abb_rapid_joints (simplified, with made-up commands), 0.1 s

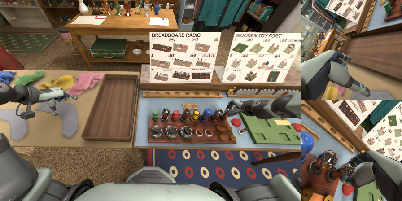R joints 154 35 -22 121 2 14 -28, 446 -406 875, 0 -1 -100, 97 -25 0, 31, tips 14 17 104, 19 61 105, 5 60 105, -8 36 47. L joints 151 9 -58 118 -62 -18 -54, 402 388 975, 0 0 -100, -86 50 0, 61, tips 12 11 103, 13 -89 104, 5 -36 62, -9 -34 55. Torso joints 671. Base. Camera 125 13 1397, 59 0 -80, 2 -100 1
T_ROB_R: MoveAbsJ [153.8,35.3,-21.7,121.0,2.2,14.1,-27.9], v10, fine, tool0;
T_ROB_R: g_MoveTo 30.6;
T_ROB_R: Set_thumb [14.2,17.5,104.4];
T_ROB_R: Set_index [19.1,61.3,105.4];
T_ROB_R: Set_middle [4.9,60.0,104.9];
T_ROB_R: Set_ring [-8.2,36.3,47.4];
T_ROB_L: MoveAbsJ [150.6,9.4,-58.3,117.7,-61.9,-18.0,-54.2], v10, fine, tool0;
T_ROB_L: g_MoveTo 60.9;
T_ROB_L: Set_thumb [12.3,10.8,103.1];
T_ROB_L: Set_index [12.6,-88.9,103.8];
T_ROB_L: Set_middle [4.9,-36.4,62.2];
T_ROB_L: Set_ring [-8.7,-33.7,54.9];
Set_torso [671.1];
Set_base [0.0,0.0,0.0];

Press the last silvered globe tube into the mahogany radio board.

T_ROB_R: MoveAbsJ [152.2,36.0,-21.3,120.6,1.9,15.1,-28.2], v80, fine, tool0;
T_ROB_R: g_MoveTo 15.7;
T_ROB_R: Set_thumb [18.1,60.0,83.4];
T_ROB_R: Set_index [16.8,36.3,96.5];
T_ROB_R: Set_middle [4.7,38.9,95.8];
T_ROB_R: Set_ring [-8.2,36.3,47.5];
T_ROB_L: MoveAbsJ [150.6,9.2,-58.2,117.6,-61.8,-17.9,-54.0], v10, fine, tool0;
T_ROB_L: g_MoveTo 61.3;
T_ROB_L: Set_thumb [12.4,10.8,103.2];
T_ROB_L: Set_index [12.6,-89.8,103.7];
T_ROB_L: Set_middle [4.9,-36.4,62.3];
T_ROB_L: Set_ring [-8.7,-33.7,54.6];
Set_base [0.0,-0.2,0.0];
